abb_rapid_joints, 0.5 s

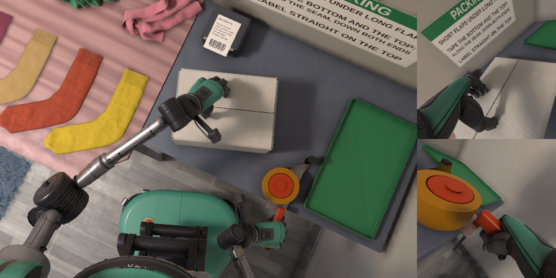R joints -38 22 -18 114 -41 -93 123, 164 -337 -22, 7 -22 -97, 1 -97 22, 0, tips 38 70 95, 20 31 101, 5 28 80, -8 24 81, -18 28 88. L joints 40 4 -54 81 25 -64 23, 493 -124 150, -4 -11 -99, -83 55 -3, 60, tips 15 -9 124, 21 -84 126, 4 -84 125, -12 -85 122, -27 -84 111. Torso joints 386. Base. Camera 269 -131 1199, 12 2 -99, 8 -100 -1
T_ROB_R: MoveAbsJ [-37.9,22.0,-18.1,114.2,-40.6,-92.9,123.3], vmax, fine, tool0;
T_ROB_R: g_MoveTo 0.0;
T_ROB_R: Set_thumb [38.2,70.1,94.9];
T_ROB_R: Set_index [20.0,30.6,101.1];
T_ROB_R: Set_middle [5.3,28.3,80.2];
T_ROB_R: Set_ring [-7.9,24.1,80.8];
T_ROB_R: Set_little [-17.8,27.7,87.8];
T_ROB_L: MoveAbsJ [40.0,3.8,-53.5,81.0,25.3,-63.8,22.7], vmax, fine, tool0;
T_ROB_L: g_MoveTo 59.9;
T_ROB_L: Set_thumb [15.3,-9.3,124.3];
T_ROB_L: Set_index [21.0,-84.3,125.5];
T_ROB_L: Set_middle [3.9,-84.3,125.1];
T_ROB_L: Set_ring [-12.0,-85.4,121.7];
T_ROB_L: Set_little [-26.7,-83.8,110.6];
Set_torso [386.5];
Set_base [0.0,0.0,0.0];

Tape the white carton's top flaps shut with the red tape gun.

T_ROB_R: MoveAbsJ [-38.0,22.0,-18.1,114.4,-40.6,-93.0,123.2], vmax, fine, tool0;
T_ROB_R: Set_thumb [37.7,84.7,78.5];
T_ROB_R: Set_index [19.3,26.2,98.3];
T_ROB_R: Set_middle [5.3,30.8,75.9];
T_ROB_R: Set_ring [-8.8,25.8,72.0];
T_ROB_R: Set_little [-14.9,27.6,85.6];
T_ROB_L: MoveAbsJ [39.6,3.9,-53.7,80.5,25.1,-63.3,22.9], vmax, fine, tool0;
T_ROB_L: g_MoveTo 59.5;
T_ROB_L: Set_thumb [16.8,-9.4,124.4];
T_ROB_L: Set_index [20.9,-84.8,125.5];
T_ROB_L: Set_middle [3.4,-83.9,126.0];
T_ROB_L: Set_ring [-12.0,-85.2,121.7];
T_ROB_L: Set_little [-27.4,-87.5,109.4];
Set_base [0.1,0.0,0.0];
